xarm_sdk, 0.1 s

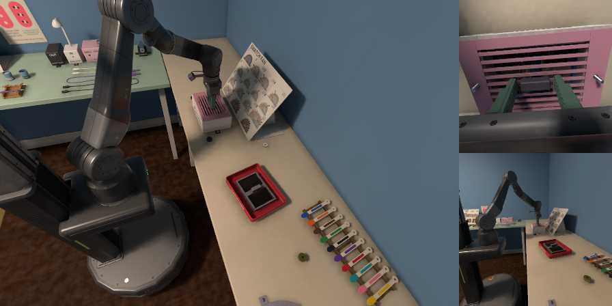R 534 275 93, 0 0 -100, 3 100 0, 55. Base. Camera 265 -517 749, 28 56 -78, 93 -37 7
arm.set_servo_cartesian([533.9, 275.3, 93.4, -179.8, -0.2, 178.3])
arm.set_gripper_position(428)
base.move(0.0, 0.0, 0.0)

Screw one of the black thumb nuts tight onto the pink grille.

arm.set_servo_cartesian([530.7, 284.6, 115.2, -179.8, 0.1, 186.2])
base.move(0.0, 0.2, 0.0)
